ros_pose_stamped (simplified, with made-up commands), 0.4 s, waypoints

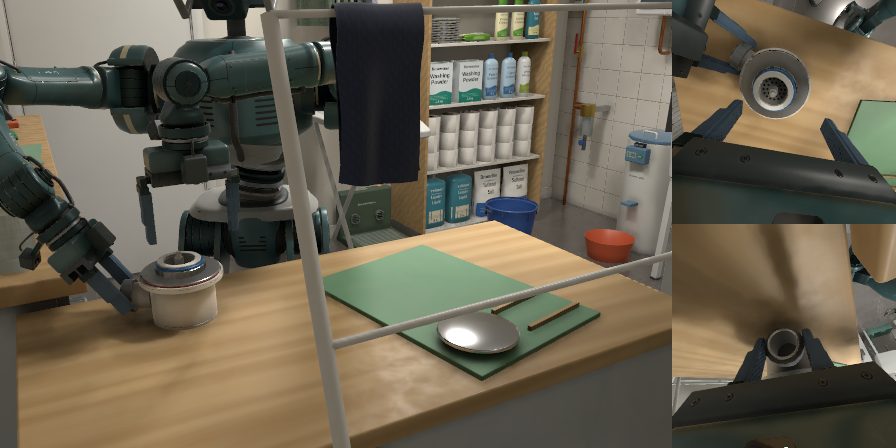R 516 -126 35, -2 59 -81, -100 -3 0, 50. L 520 -17 143, 0 -1 -100, -45 89 -1, 110. Base. Camera 1381 179 444, -94 1 -33, 2 100 -2
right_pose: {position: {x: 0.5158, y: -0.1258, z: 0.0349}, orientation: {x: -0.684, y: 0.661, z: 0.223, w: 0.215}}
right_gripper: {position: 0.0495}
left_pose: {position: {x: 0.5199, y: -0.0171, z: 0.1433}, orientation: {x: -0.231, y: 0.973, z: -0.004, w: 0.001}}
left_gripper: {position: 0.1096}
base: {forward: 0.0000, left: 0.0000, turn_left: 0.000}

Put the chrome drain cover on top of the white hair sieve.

right_pose: {position: {x: 0.5159, y: -0.1256, z: 0.0349}, orientation: {x: -0.685, y: 0.660, z: 0.222, w: 0.214}}
right_gripper: {position: 0.0397}
left_pose: {position: {x: 0.5546, y: 0.1233, z: 0.1230}, orientation: {x: -0.335, y: 0.942, z: -0.006, w: -0.001}}
base: {forward: -0.0001, left: 0.0000, turn_left: 0.000}
